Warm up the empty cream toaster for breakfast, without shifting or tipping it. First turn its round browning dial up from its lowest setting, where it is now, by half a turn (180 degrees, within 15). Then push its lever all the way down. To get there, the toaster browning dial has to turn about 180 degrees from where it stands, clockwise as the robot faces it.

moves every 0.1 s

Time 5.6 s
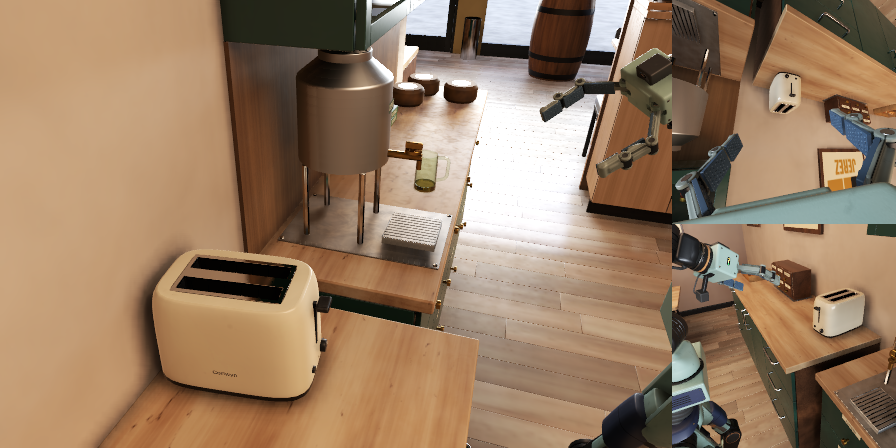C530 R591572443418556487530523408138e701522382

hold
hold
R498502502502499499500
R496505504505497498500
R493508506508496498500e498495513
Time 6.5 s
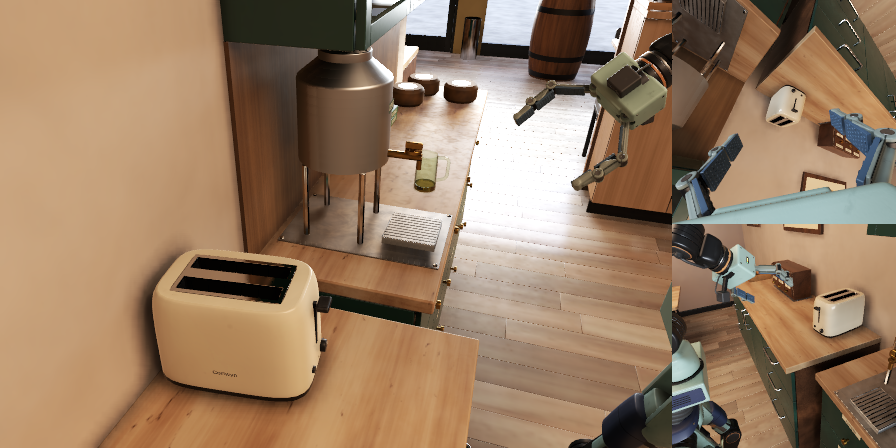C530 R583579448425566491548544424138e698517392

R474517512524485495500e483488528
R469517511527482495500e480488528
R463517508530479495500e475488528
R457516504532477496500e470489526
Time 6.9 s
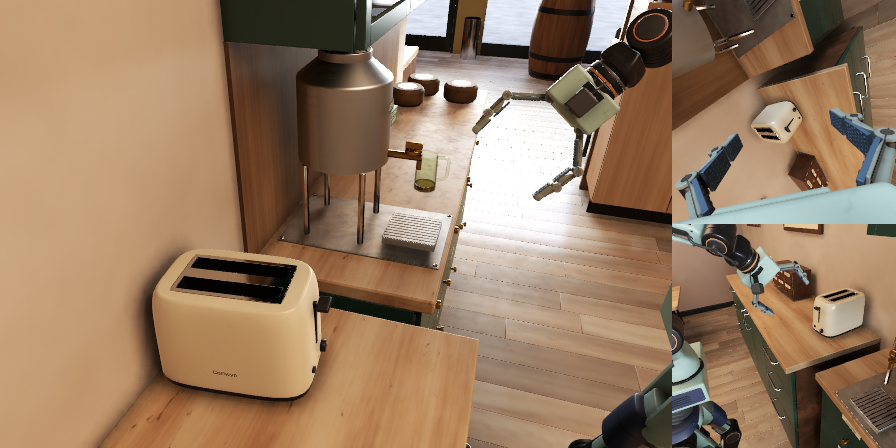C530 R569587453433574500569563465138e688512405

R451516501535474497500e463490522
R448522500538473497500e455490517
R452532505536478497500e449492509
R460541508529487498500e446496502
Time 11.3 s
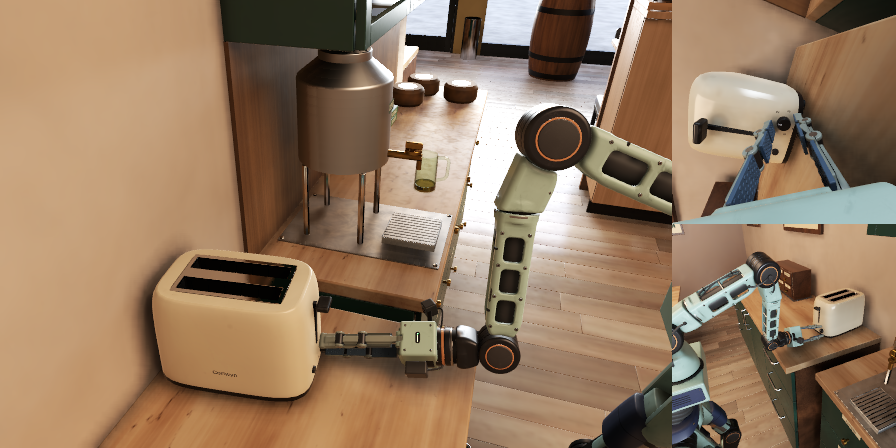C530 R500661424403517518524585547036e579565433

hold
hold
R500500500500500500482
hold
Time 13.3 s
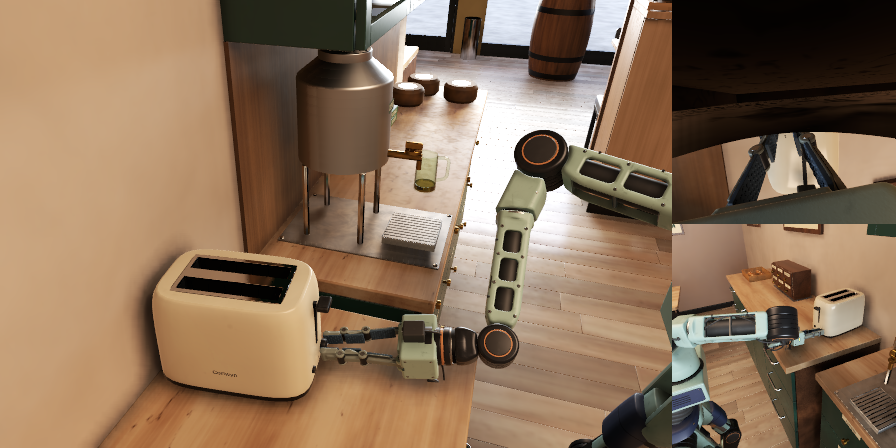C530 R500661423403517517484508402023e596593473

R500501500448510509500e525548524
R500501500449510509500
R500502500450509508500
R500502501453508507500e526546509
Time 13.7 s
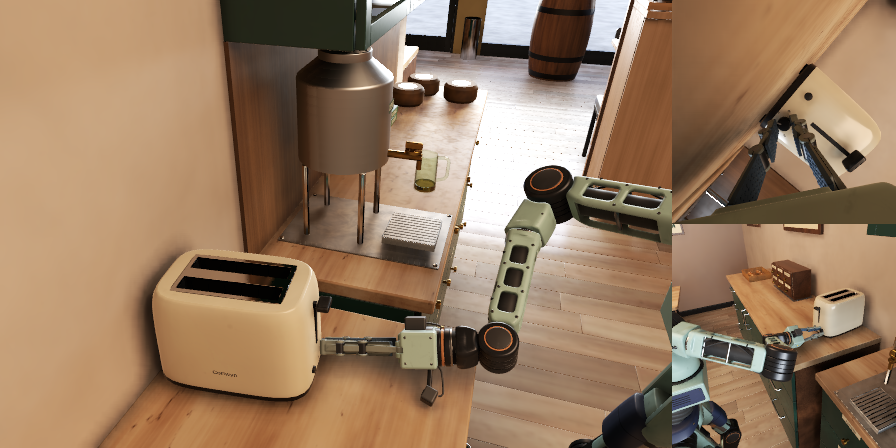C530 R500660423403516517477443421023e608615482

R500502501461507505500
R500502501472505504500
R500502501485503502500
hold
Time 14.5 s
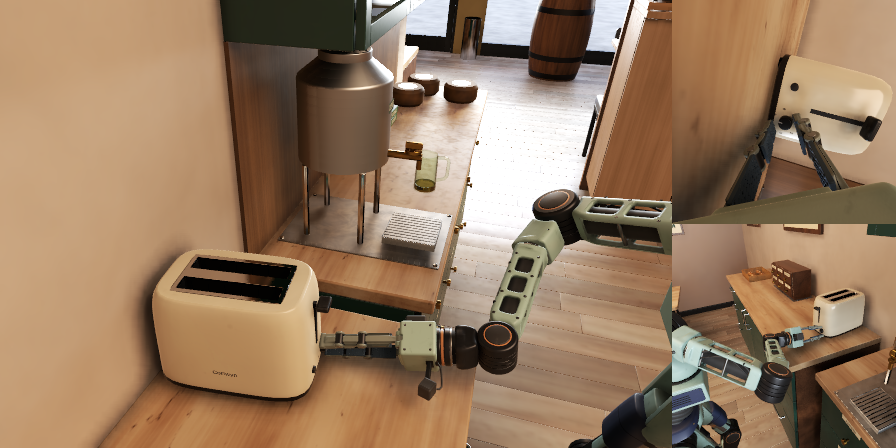C530 R500661424403516518478413456033e616628483

hold
R501500498500500499500
R507498497499501498500
R513494496498501497500
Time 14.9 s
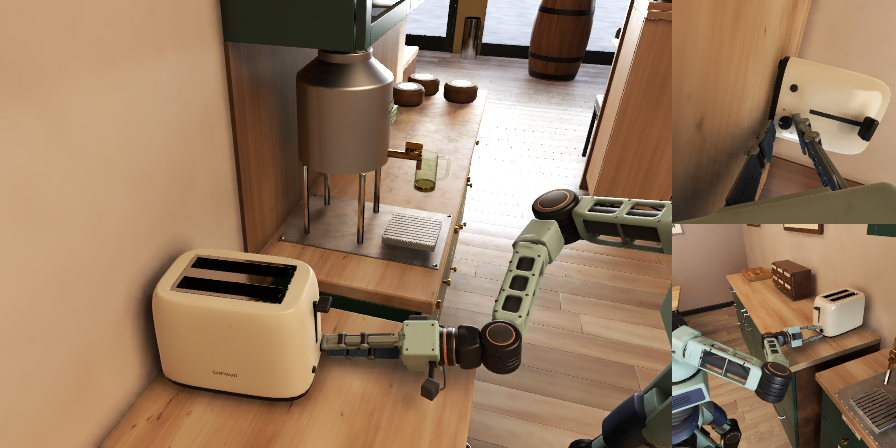C530 R502660423403518518476413457033e615628483

R515488496495502493500
R515483495492504489500
R514477494491505487500
R513473492490505487467
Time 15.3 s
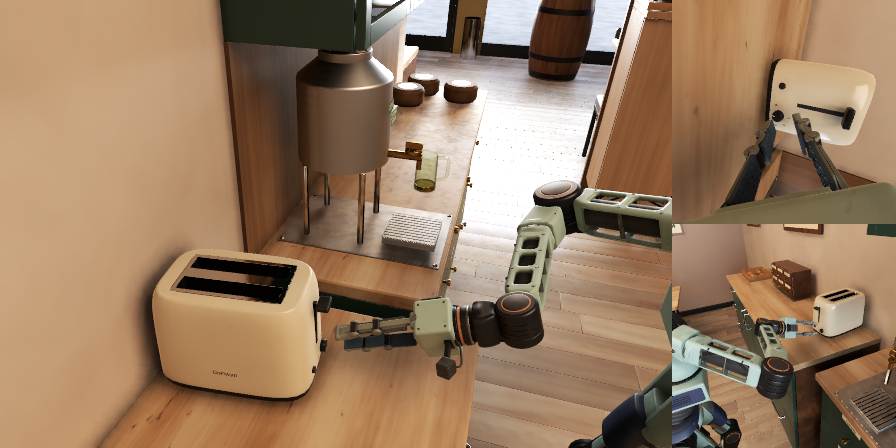C530 R509652421409535520460414469033e615623484

R511470492490505487500e485479496
R508469492490505487500
R504467493490505486500
R502467493490505486500
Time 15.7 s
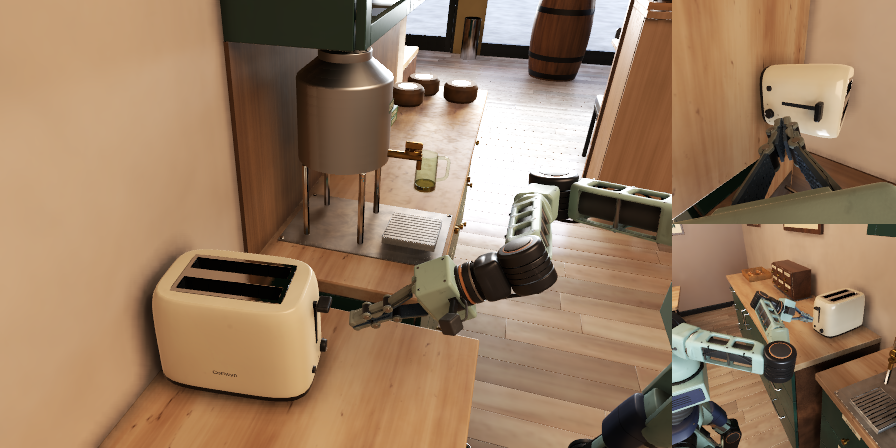C530 R512637417419556519441420486000e608614482

R499467493490505486500
R497469494490505487500
R494471496490505487500
R491475497490505487500
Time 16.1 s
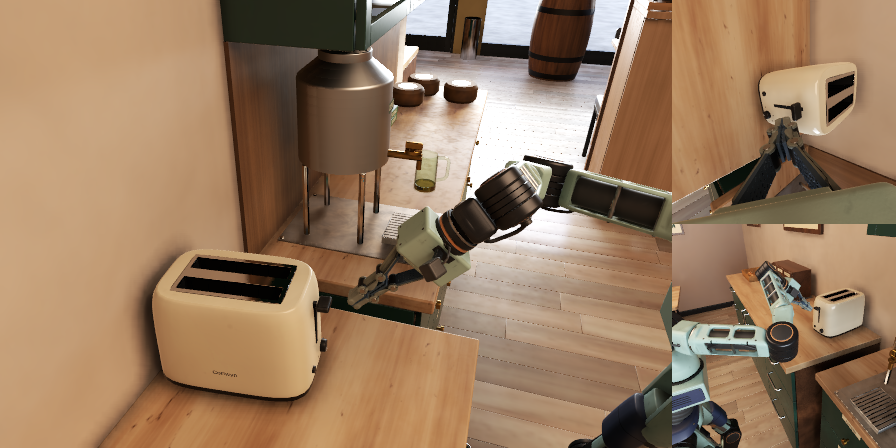C530 R510624415434574515426433503000e599604477

R489480498491505487500
R487484500492505488500
R488489501493504491500
R490494501494503494500
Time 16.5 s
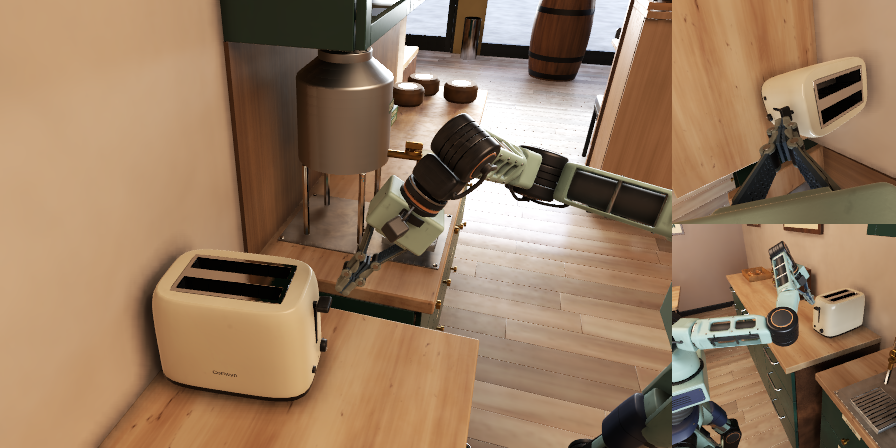C530 R505618415448585508416447515000e593597470

R495498501497501497500
hold
hold
R494502501500500496500
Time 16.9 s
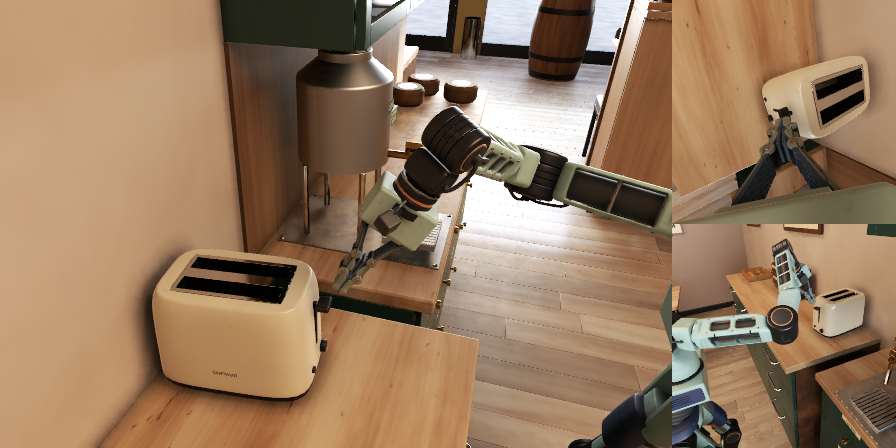C530 R504618415450586507415450516000e592597469

R489506501499500492500e493484490
R490512501498500491500
R494515501498500492500
R497517500
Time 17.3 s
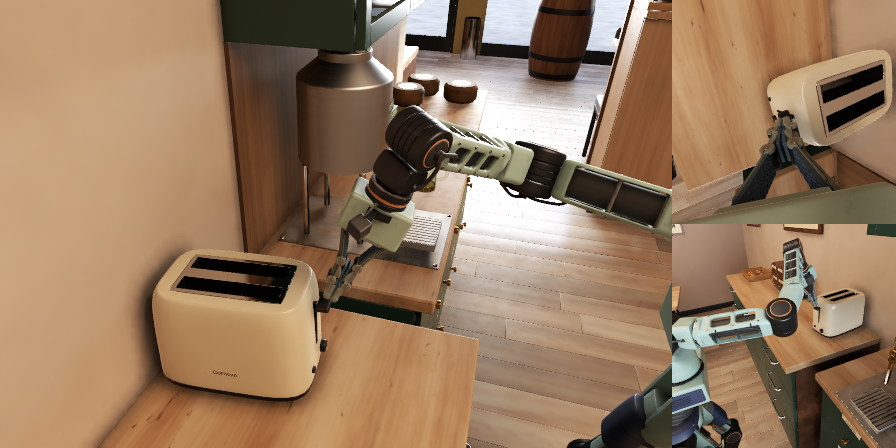C530 R500623416462592505409461517000e589593465

R499519500
R500521501
R500522501
R500525501
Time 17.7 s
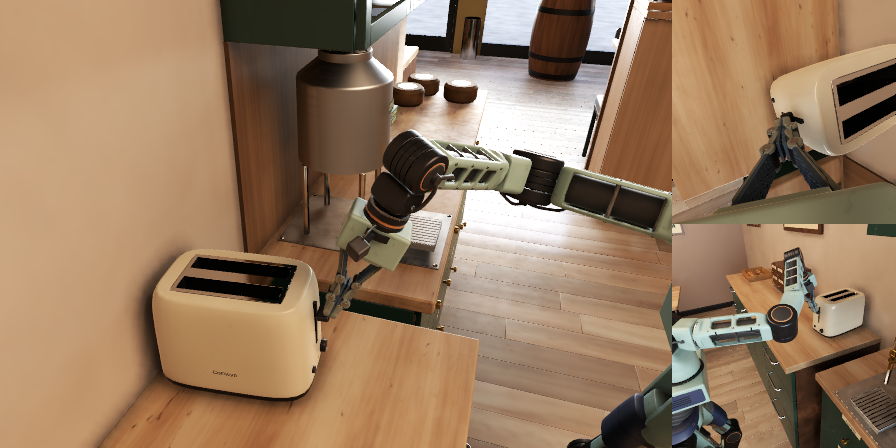C530 R500631416461592505410461517000e589597466

R499526501
R499525501500500499500e501514501
R499523501e501515500
R499520501
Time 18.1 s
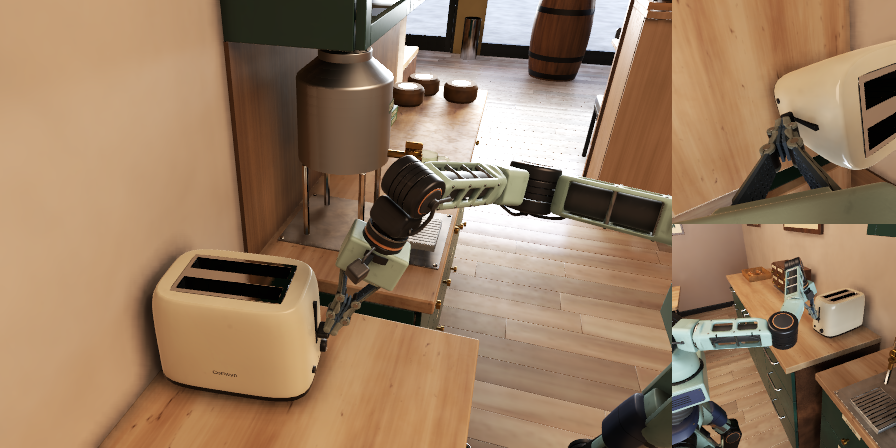C530 R500639416461592505409461517000e590603467

R499516501
R499512501
R499506501
hold
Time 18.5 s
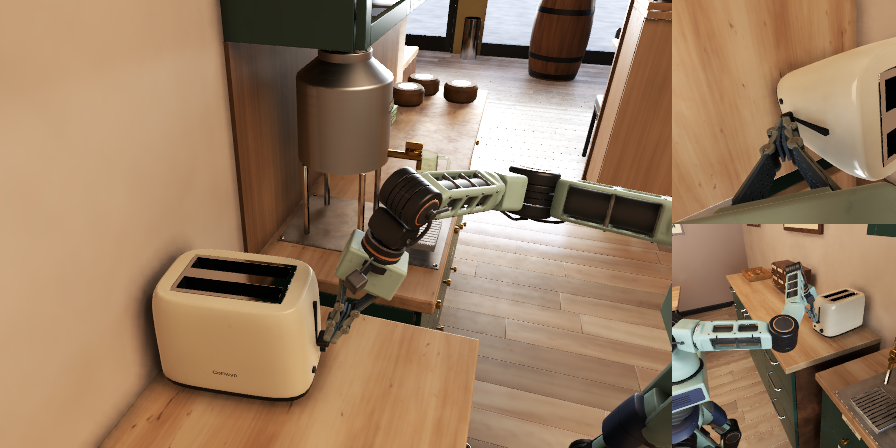C530 R500644416462592505409462517000e591605467

hold
R499501500
hold
R500500500
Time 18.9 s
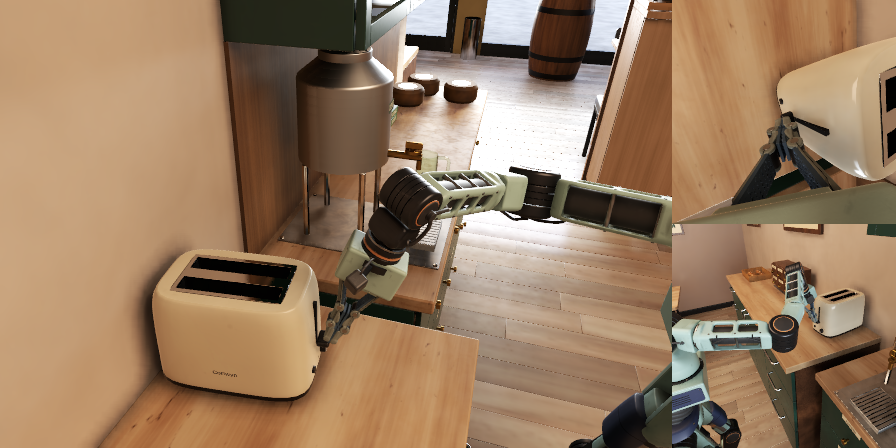C530 R500644416462592505409462517000e591605467

R504494500
R509486499500500500540
R515476497500500500540
R520470496500500500540
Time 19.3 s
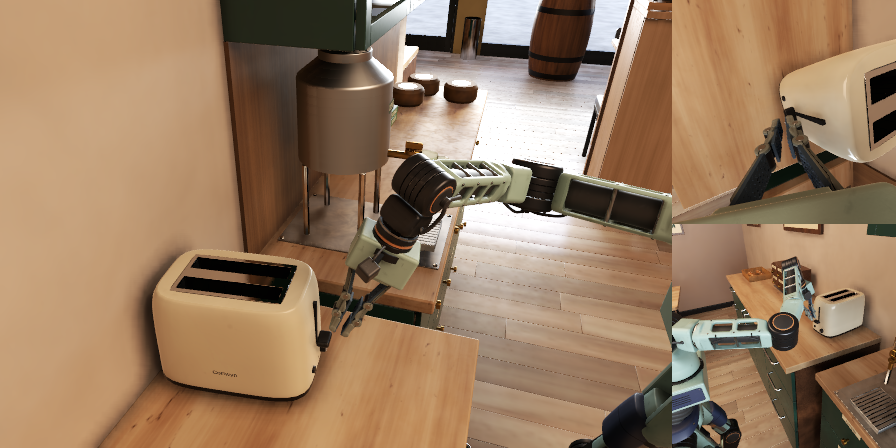C530 R505637415461592505410461517015e592602469

R523466496500500500540
R524465497500500499540e506472506
R523466497500500499540e508465507
R521469496500500499540e510465507
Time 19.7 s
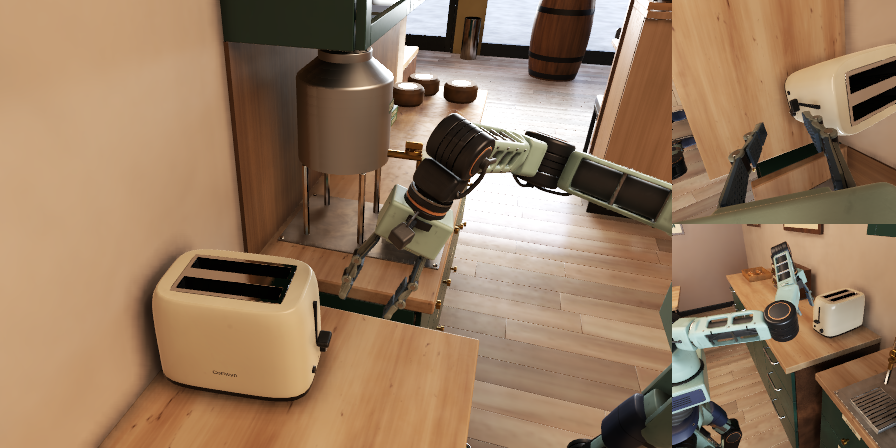C530 R515622413461592505410461517072e595591472

R516476497e509473506
R512484498e508479504
R507491499e505486502
R502497500500500500500
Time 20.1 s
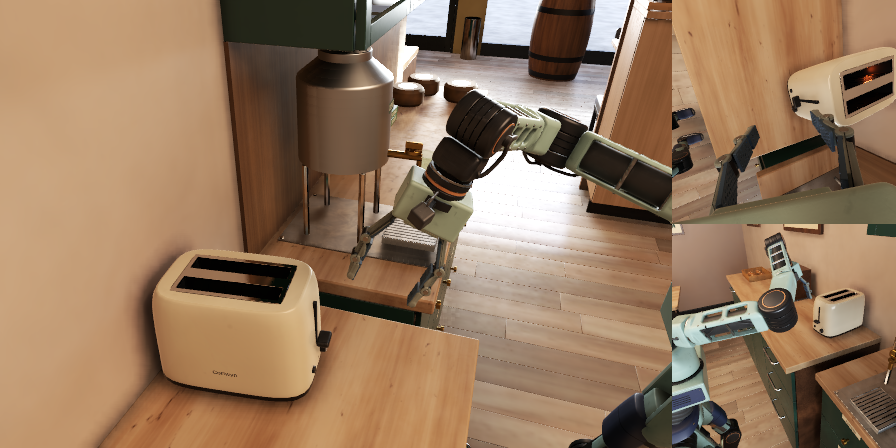C530 R520616412462592505409461517090e598581474

hold
hold
hold
hold
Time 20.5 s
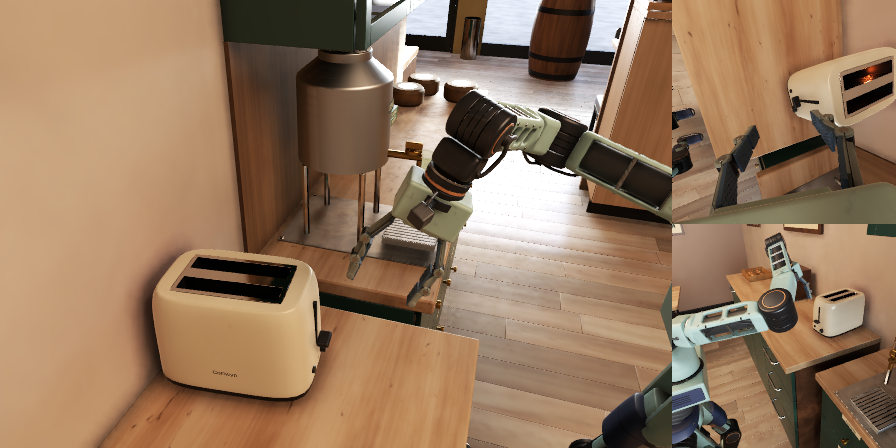C530 R520616412462592505409461517090e598581474

R500500500
hold
hold
hold
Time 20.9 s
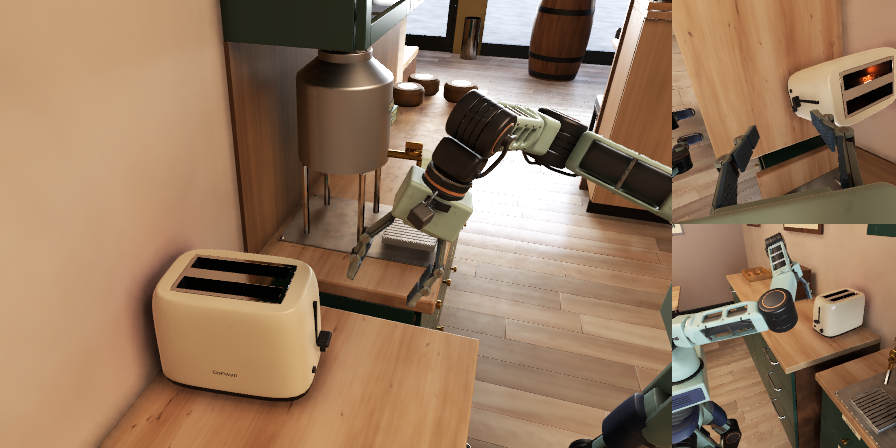C530 R520616412462592505409461517090e598581474

hold
hold
hold
hold
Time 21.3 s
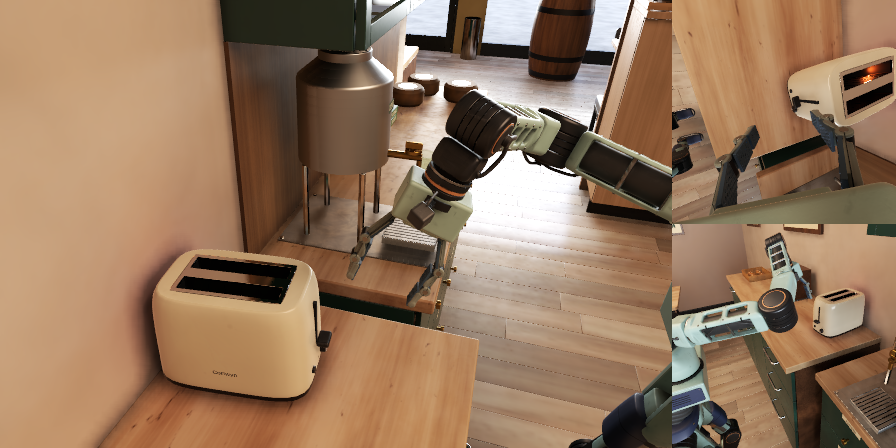C530 R520616412462592505409461517090e598581474

hold
hold
hold
hold
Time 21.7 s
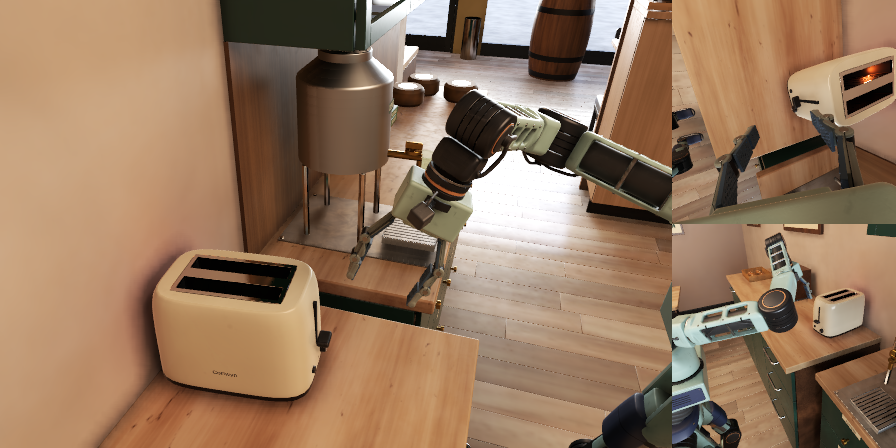C530 R520616412462592505409461517090e598581474

done
